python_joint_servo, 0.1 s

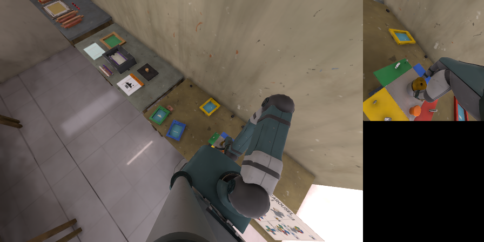R joints -13 79 135 -71 1, 332 81 956, 0 1 -100, 98 22 0, 21, tips 15 21 124, 16 69 125, 7 45 62. Torso joints 966. Base. Camera -18 210 1892, 27 24 -93, 66 -75 0
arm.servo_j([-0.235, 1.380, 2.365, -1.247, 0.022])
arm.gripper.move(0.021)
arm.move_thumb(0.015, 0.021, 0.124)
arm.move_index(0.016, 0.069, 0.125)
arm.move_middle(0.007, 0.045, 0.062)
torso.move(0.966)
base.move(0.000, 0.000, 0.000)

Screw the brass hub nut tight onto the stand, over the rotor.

arm.servo_j([-0.233, 1.380, 2.364, -1.247, 0.025])
arm.gripper.move(0.025)
arm.move_thumb(0.013, 0.017, 0.124)
arm.move_index(0.016, 0.073, 0.125)
